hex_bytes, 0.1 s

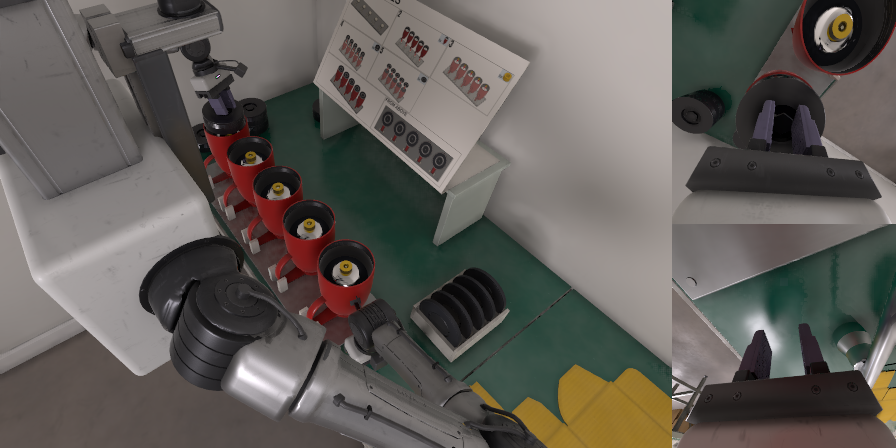R 73 890 341, 0 100 0, 89 0 47, 36. L -300 673 955, 25 96 -14, -48 0 -88, 25. Base. Camera 1691, 0 78 63, 100 0 0

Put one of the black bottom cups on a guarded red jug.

8008008008008008009D37F37FC8368068407F4FF7800800800
